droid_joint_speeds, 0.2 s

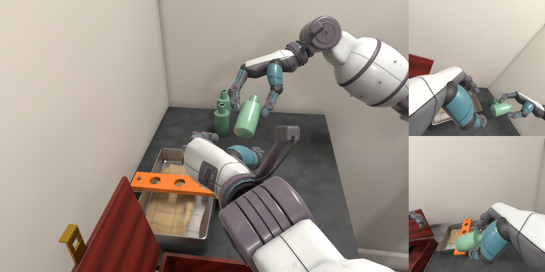R joints 30 21 4 105 54 -73 27, 714 -221 205, 8 72 -69, 100 -8 2, 38, tips 21 26 153, 31 86 155, 6 83 154. L joints 58 46 -56 104 81 -25 53, 704 10 254, -10 -91 -41, -99 11 0, 61, tips 21 -17 153, 30 -99 155, 6 -99 155. Torso joints 539. Base. Camera 590 493 622, 27 -78 -57, -95 -30 -3

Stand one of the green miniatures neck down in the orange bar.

[-0.22, -0.20, 0.26, 0.11, 0.41, 0.14, 0.10, 0.80, 0.000, 0.000, 0.000, 0.000, 0.000, 0.000, 0.000, 0.000, 0.000, -0.02, -0.27, -0.01, 0.05, -0.69, -0.08, 0.58, 0.48, 0.000, 0.000, 0.000, 0.000, 0.000, 0.000, 0.000, 0.000, 0.000, 0.000, 0.000, 0.000, 0.00]
